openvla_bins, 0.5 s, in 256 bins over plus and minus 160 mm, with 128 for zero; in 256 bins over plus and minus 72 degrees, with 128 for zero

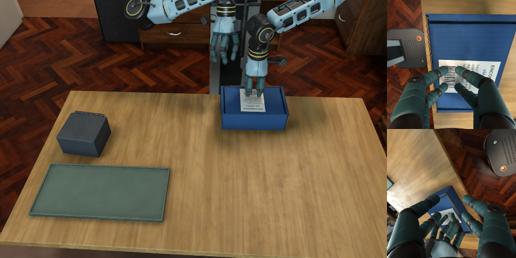R 103 -238 1122, 0 90 44, 54 -37 75, 40, tips 18 -28 131, 19 28 131, -19 28 131, -19 -28 131. L 196 -127 1107, 3 69 72, -5 72 -69, 11, tips 19 14 131, 19 -14 131, -19 -14 131, -19 14 130. Base. Camera 802, -2 -69 -73

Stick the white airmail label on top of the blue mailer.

128 128 128 128 128 128 123 128 123 128 128 133 128 128 133 128 128 123 128 136 104 105 126 124 125 62 128 133 128 128 123 128 128 123 128 128 133 128 128 128 128
